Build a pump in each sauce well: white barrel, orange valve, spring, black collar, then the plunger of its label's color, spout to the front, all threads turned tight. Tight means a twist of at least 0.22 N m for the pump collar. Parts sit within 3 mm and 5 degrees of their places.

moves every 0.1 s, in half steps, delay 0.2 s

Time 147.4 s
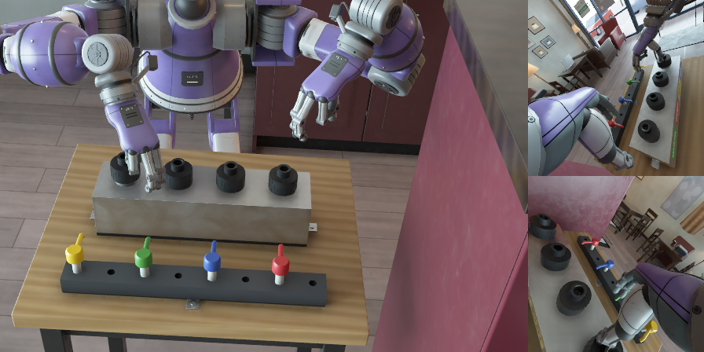C538 R454704504499600501550501414067t520504625i524585625m506585626r490540566e372671553 L532678515500600499571501570071t516497625i523410626m507410626r490460566e577682574

R464512546t493504499
R492512559t494497500
R524512552t497492500
R550512534t502488501
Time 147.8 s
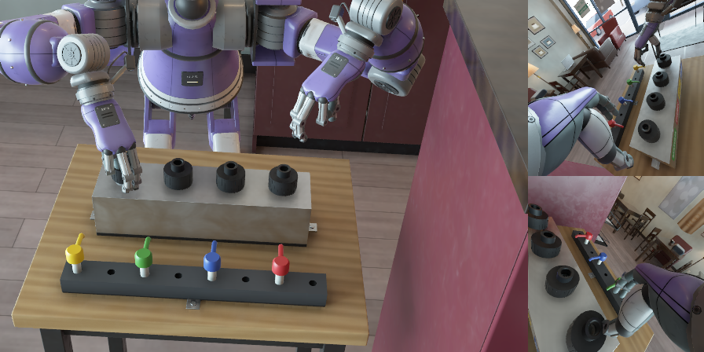C538 R445704508500600500550500413051t514520623i524585625m506585626r490540566e365673559 L532678514500600500571501570071t516497625i523410626m507410626r490460566e577682574

R559510504t508489501
R553508472t513496502e540492465
R525508449t512503501e530498475
R491508441t508506501e509508491
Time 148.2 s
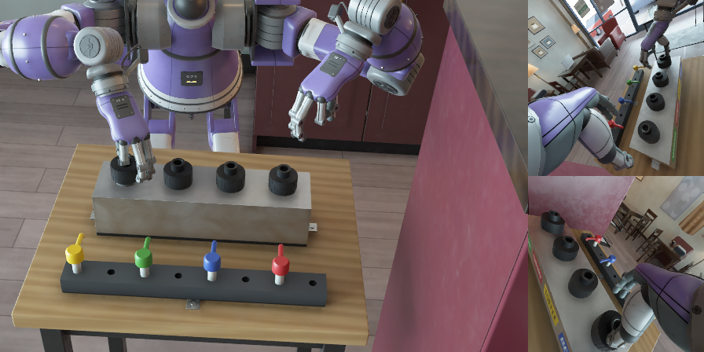C538 R453704512499600500551501414069t510502624i524585625m506585626r490540566e371671554 L532678515500600499571501570071t516497625i523410626m507410626r490460566e577682574

R461508459t504508501e481512513
R442508485t499509501
R444510519t496508500
R457512545t494502500
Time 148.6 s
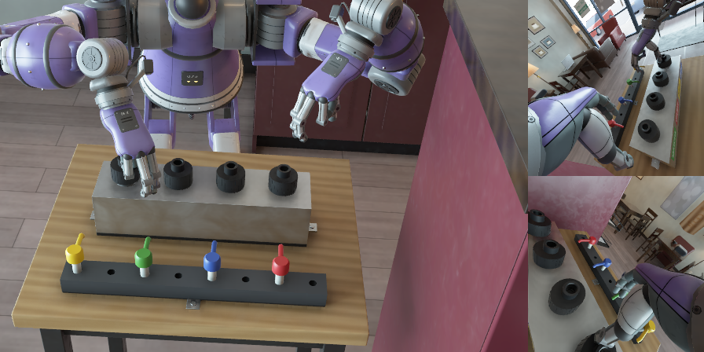C538 R451704503500600501550501414065t525506625i524585625m506585626r490540566e370672554 L532678515500600499571501570071t516497625i523410626m507410626r490460566e578682574

R492512559t492494500
R525512558t495487501
R551512535t500485501
R562512506t509486501e540488465
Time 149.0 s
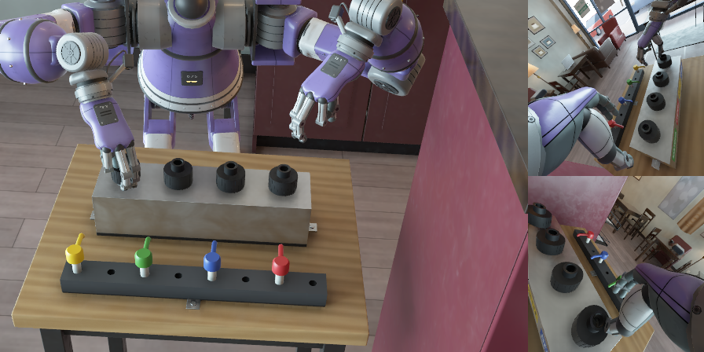C538 R445704510500600500550500413050t509520623i524585625m506585626r490540566e365673559 L532678514500600500571500570071t516497625i523410626m507410626r490460566e577682574

R548510471t513495501
R524508446t512501501
R490508446t508505501
R459508458t503508501
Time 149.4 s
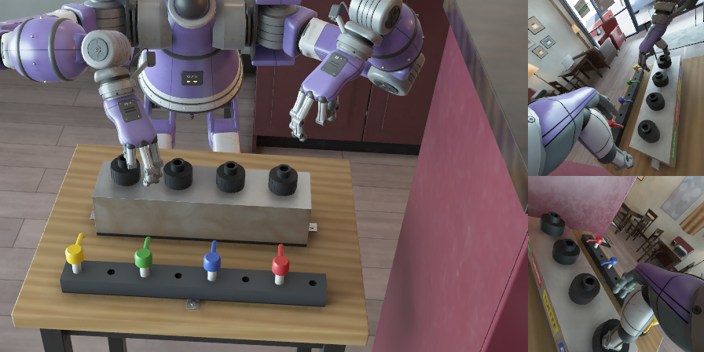C538 R455705509499600500551501414071t514500624i524585625m506585626r490540566e373671552 L532678515500600499571501570071t516497625i523410626m507410626r490460566e577682574

R442508488t498510501
R440510518t494508500
R460512545t492501500
R490512562t491492500
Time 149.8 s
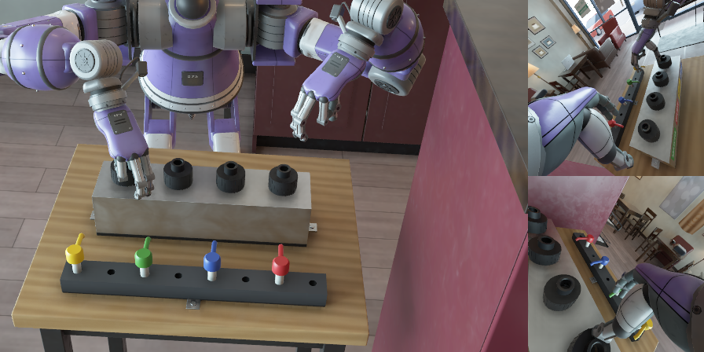C538 R448705503500600500550500413057t526513625i524585625m506585626r490540566e368673556 L532678514500600499571501570071t516497625i523410626m507410626r490460566e577682574

R526510556t494487500e498496503
R552510538t499485500e520486483
R538502525t506488500
R503492522t509495501
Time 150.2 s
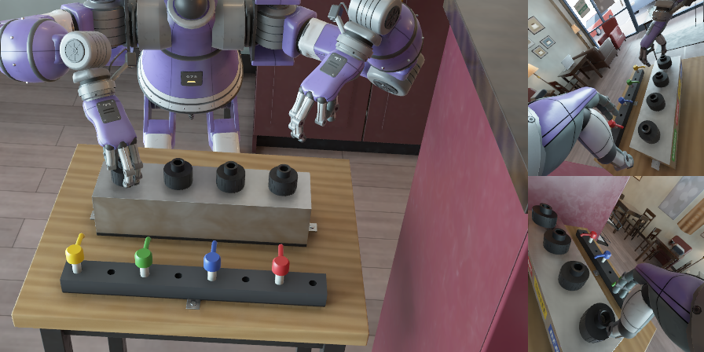C538 R447705513500600500550500414060t507510623i524585625m506585626r490540566e367672558 L532678514500600500571501570071t516497625i523410626m507410626r490460566e577682574

R485490517t506500501
Rt502504501
hold
Rt500504500
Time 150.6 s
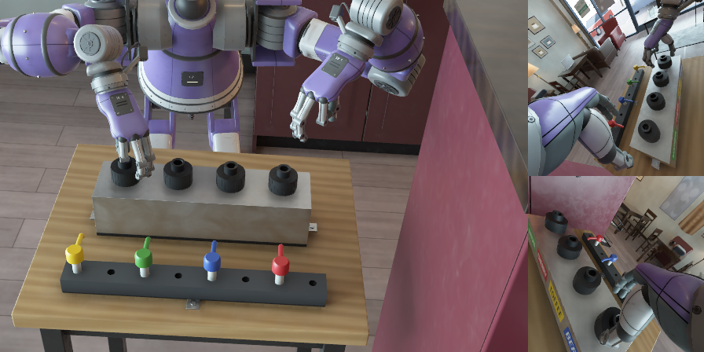C538 R449704517500600500550500414067t515503624i524585625m506585626r490540566e366671559 L532678515500600499571501570071t516497625i523410626m507410626r490460566e577682574

Rt500502500
R487502501500502500500
R473508500500504500500t500502500i500497501m500498500
R476516500500504500500t500507500i500492501m500493500
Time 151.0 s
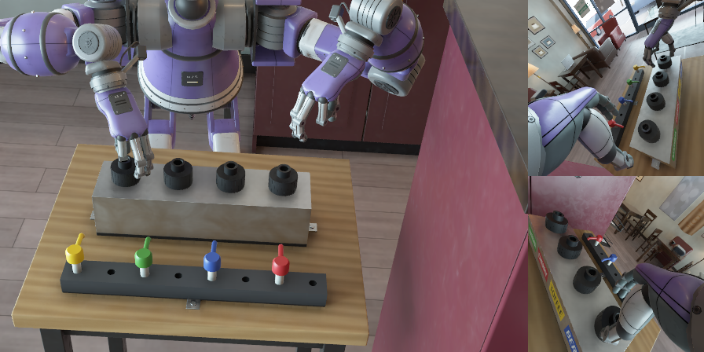C538 R449704516500600500550500414063t515508624i524585625m506585626r490540566e365672559 L532678514500600500571501570071t516497625i523410626m507410626r490460566e577682574

R489522502500506500500t500512500i500488500m500488500
R499520502500506500500t500503500i500499500m500498500
R500514500500506500500t501507499i500500499m500499499r500500499
R500510497500506500500t501511499i499497500m500497499r500500498
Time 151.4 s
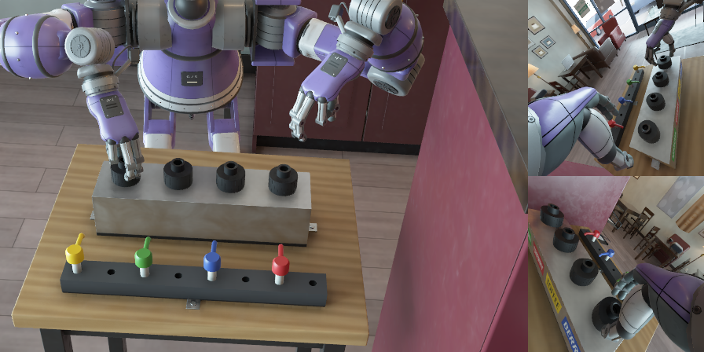C538 R445708517500600500547500412049t515513624i524576626m506577626r490540566e363674561 L532678514500600500571501570071t516497625i523410626m507410626r490460566e577682574

R501504498500506500500t501513499m500495499r500500497
R501502498500516500500t501513499i499495500m500495499
R501502498500530500500t501514498m500495499r500501498
R501502498500538500500t502516498i500495499m500494499
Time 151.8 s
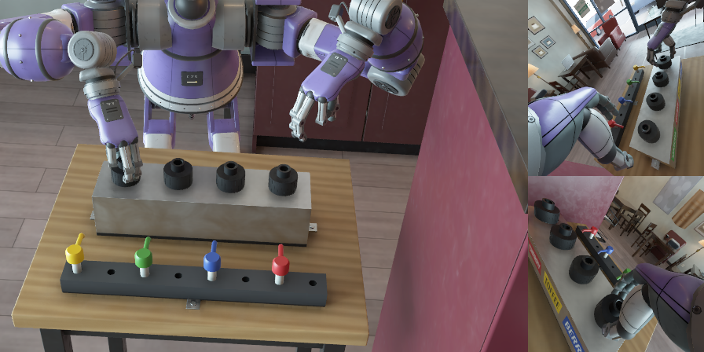C538 R445709517500600500543500409048t514514624i523577626m506577625r490540563e363674561 L532678515500600499571501570071t516497625i523410626m507410626r490460566e577682574

R501502498500540500500t505517498r500501498
R501500498500542500500t506517498i499494499m499493498
R500500497499542502500t508519498m499492498e529482477
R500500497499532502500
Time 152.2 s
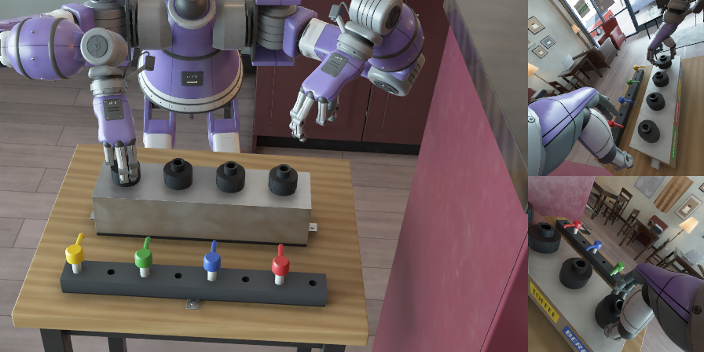C538 R445709517500600500514500401047t511515624i525576625m507577625r490542561e368672557 L532678514500600500571501570071t516497625i523410626m507410626r490460566e577682574

R501500498500524500500t510521497i498493499m500492498r500500499
R504500498500518500500t511522496i498492498m500492498
R504500498500516500500t512523496i498491498m499491498
R500500500500496500500t513524496m499490498r500500499
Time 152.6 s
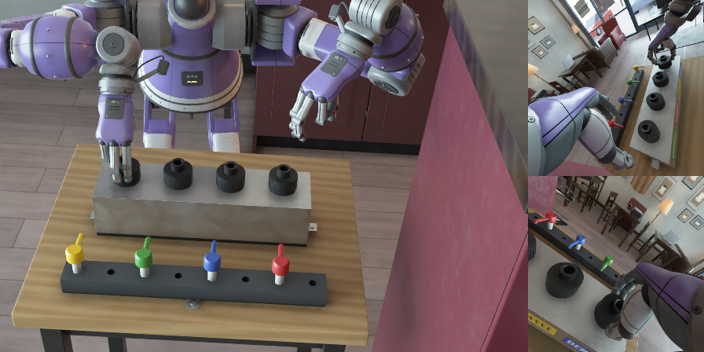C538 R445709517500600500497500400046t509515624i524576625m506577625r490542560e371670554 L532678514500600499571501570071t516497625i523410626m507410626r490460566e577682574

Rt514526495i498490498
hold
Rt513528494i498488498m499489497r500500499
hold
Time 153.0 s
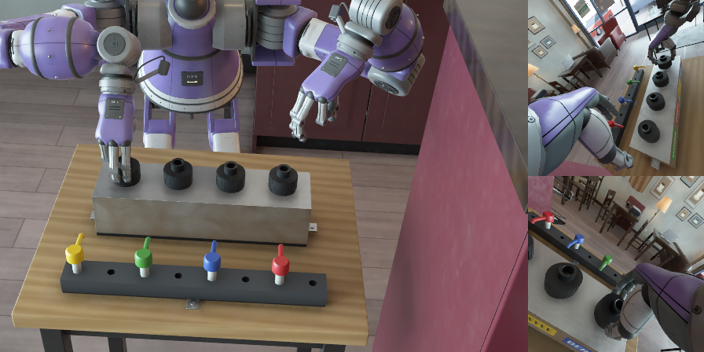C538 R445709517500600500499500400046t511515624i524576625m506576625r490542559e371670554 L532678514500600500571501570071t516497625i523410626m507410626r490460566e577682574

Rt508516498i499493499m500493498 L497496490t499496500i500504500m500505500
Rt501501500i500499500m500499500r500500501 L491488471t499491500i500509500m500511500
R501498498t500499500i500501500m500501500 L483486445t500490500i500510500m500511500
Rt500499500i500502500m500502500 L475494420t500490500i500505500m500505500
R501490498t501499500i500502500m500502500 L469506403t500497500i500505500m500503500
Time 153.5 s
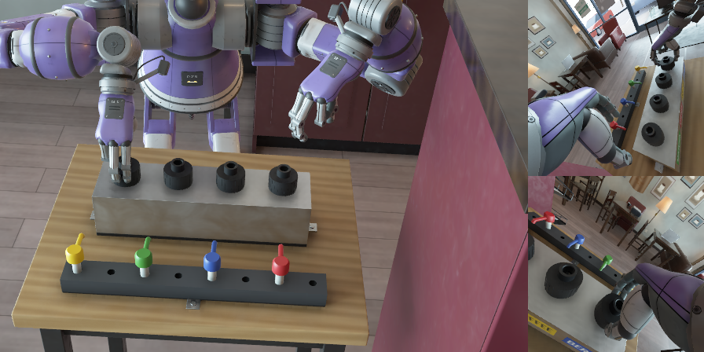C538 R445709517500600500499500400049t510513624i524577625m506577625r490542559e371670554 L530676508500600500571500570056t515490625i523418626m507420626r490460566e573680569

R500474500t501498500i500503500m500503500 L465518395t500498500
R500454500500496500500t502493500i500508500m500507500r500499502 L465532398i500502499m500503499
R500438500500484500500t503491500i500510500m500510500r500499504 L470548409t500491499i500505499m500505499r500499499
R500438500500476500500t503493500r500499505 L473568418t500499500i500501500m500501500r500500501
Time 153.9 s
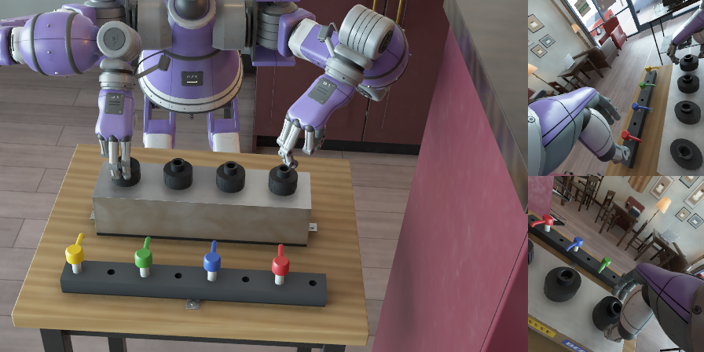C538 R445704517500600500499500400056t511511624i524581625m506581625r490541560e371668554 L524679488499600500571500570047t515485625i523423626m507423625r490460566e559676558

R500466500500476500500i500504500 L480584433i500499500m500499500r500500501
R500488500500482500500r500500503 L485596449t500503500r500500501
Rt501500500 L490602466e496548495
Re495496506 L494598478m500499500e504548501
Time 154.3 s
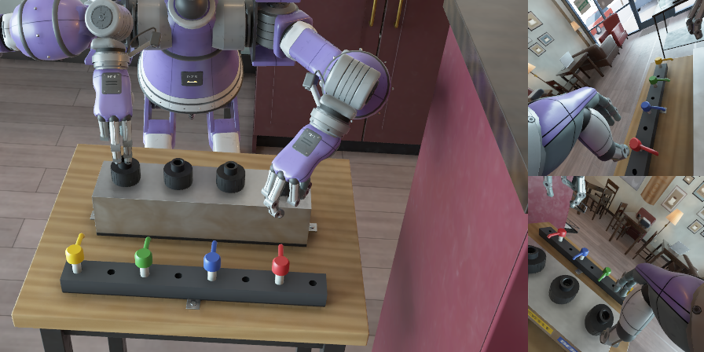C538 R445696517500600500515500401070t514504624i524589625m506589625r490540565e369667557 L519696474500600500571500570045t515483625i523423625m507424625r490460566e550681552

L497578490
L498550496
L501524498
hold
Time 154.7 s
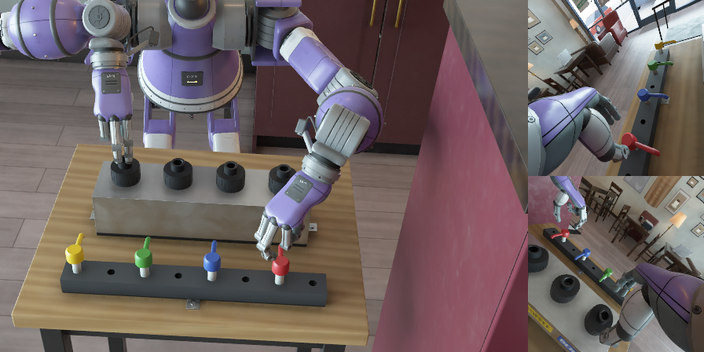C538 R445695517500600500516500401070t515504624i524589625m506589625r490540566e369666557 L518713471500600500571500570046t515483624i523423625m507423625r490460566e551690553

hold
hold
L498516499
L500530497t500497500i500502500m500502500
L501538498t500491500i500508500m500508500
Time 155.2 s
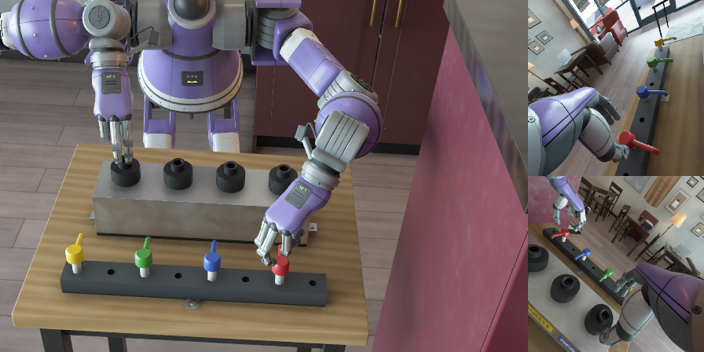C538 R445696517500600500516500401070t515504624i524589625m506589625r490540566e369666557 L518713470500600499571501570046t515483624i523423625m507423625r490460566e551691553

L500534500t500488500i500511500m500512500
L500526500t500489500i500511500m500512500
L500514500i500508500m500507500
Lt500496499i500500499m500501499r500500499
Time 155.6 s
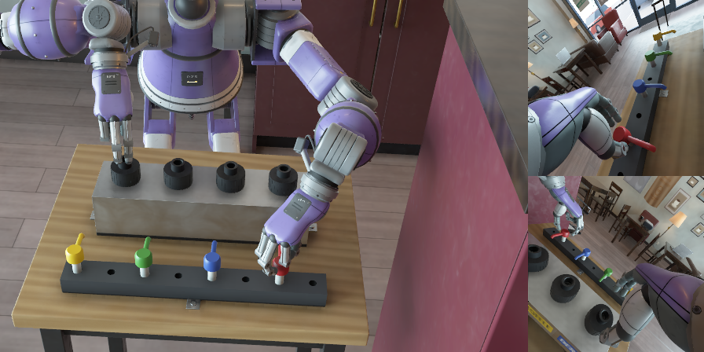C538 R445696517500600500516500401070t515504624i524589625m506589625r490540566e369666557 L518721470500600500571500570028t515474624i523431625m507432625r490460566e552695554

Lt501489497i499501499m500502498r500500497
Lt502483494i499504498m499505497
Lr500500497
Li499509498m500509497r500500497
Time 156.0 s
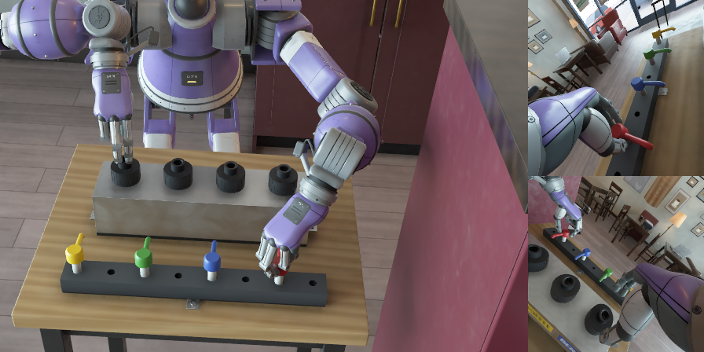C538 R445696517500600500516500401070t515504624i524589625m506589625r490540566e369666557 L518722470500600499571501570024t515472624i523433625m507433625r490460564e552695554

L498498499t500491498i499507499m500507498
L500478500r500500497
L500452500i499505499r500500497
R500500500 L499422502m500505499
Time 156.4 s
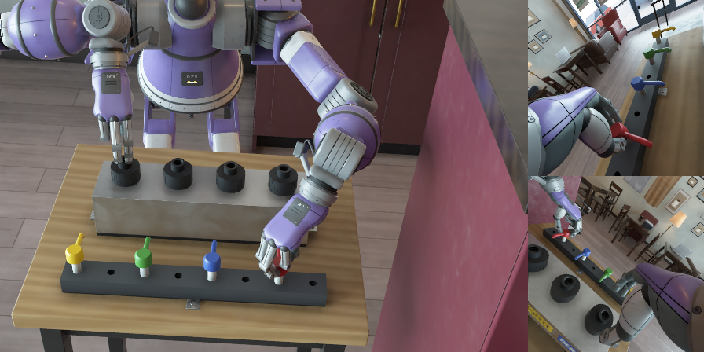C538 R445696517500600500516500401070t515504624i524589625m506589625r490540566e369666557 L518722470500600500571500570023t515472624i523433625m506434625r490460561e552694554

L495402506r500499497
L490396520
L485402534e508450503
L476412550500502500500r500499499
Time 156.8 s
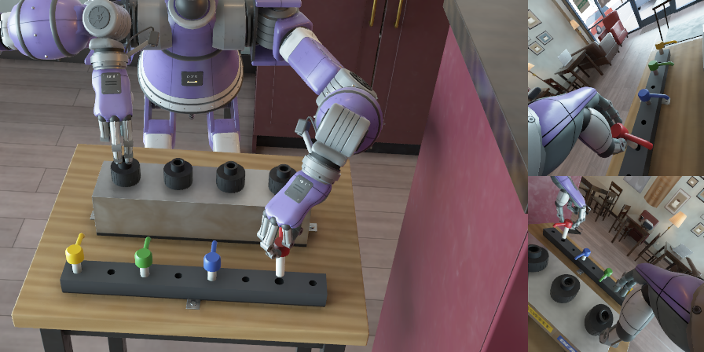C538 R445696517500600500516500401070t515504624i524589625m506589625r490540566e369666557 L518705471500600499571501570024t515472624i523433625m506434625r490459557e550685552

L470426565
L462442579t501488497i500505499m500506498r500498499
L458458588t501487497i500506499
L453472595t501485496i499507498m500507497
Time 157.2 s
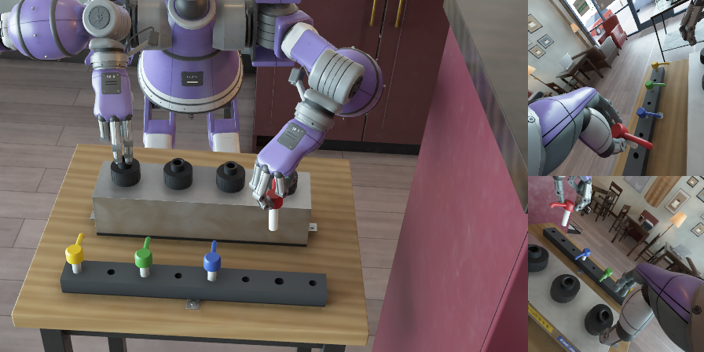C538 R445696517500600500516500401070t515504624i524589625m506589625r490540566e369666557 L512687483500600499572501570024t515472624i523433625m506434625r490458556e555679555

L453482595t501484496m500508497
L452492596i499508498m500509497e525508516
L457500590500502503500e524506515
L463508574
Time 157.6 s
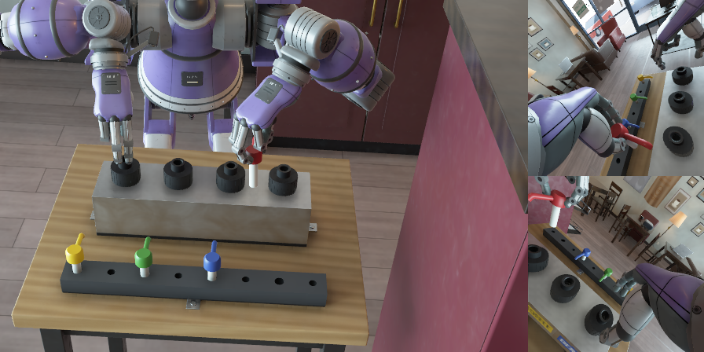C538 R445696517500600500516500401070t515504624i524589625m506589625r490540566e369666557 L502681502500600498572501570023t515472624i523434625m506434625r490457555e561681558

L474512553
L486510527
hold
Lt501489497i499505499m500506498
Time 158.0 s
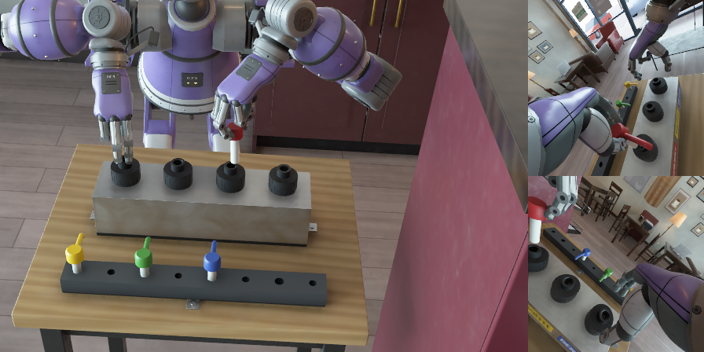C538 R445696517500600500516500401070t515504624i524589625m506589625r490540566e369666557 L495683516499600498572502569023t515472624i524434625m506434625r490457555e563683560

hold
hold
hold
L501510498500496503500
L501520496501492506500
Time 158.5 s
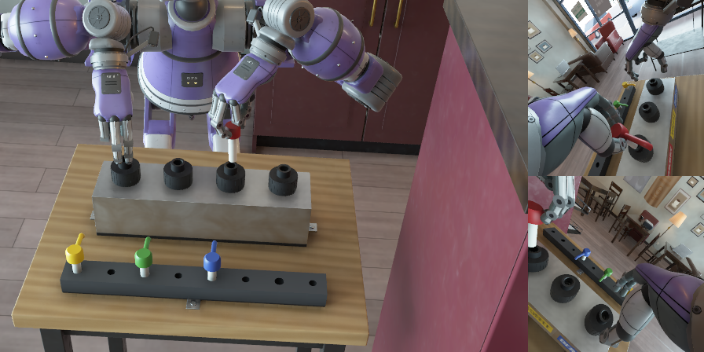C538 R445696517500600500516500401070t515504624i524589625m506589625r490540566e369666557 L495683516499600499572502569023t515472624i524434625m507434625r490457555e563683560

L501528496501494506500
L498530499
L500536500
L500538500
